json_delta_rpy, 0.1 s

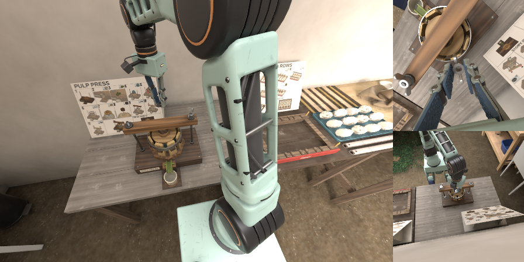R 480 182 292, -6 -1 -100, 59 81 -5, 22. Base. Camera -5 121 668, 62 -12 -78, -19 -98 0

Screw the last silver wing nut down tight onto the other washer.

{"arm": {"position": {"x": -10.7, "y": 23.4, "z": 8.2}, "rotation": {"roll": 0.1, "pitch": -0.3, "yaw": 3.7}, "grip": 0.09}}
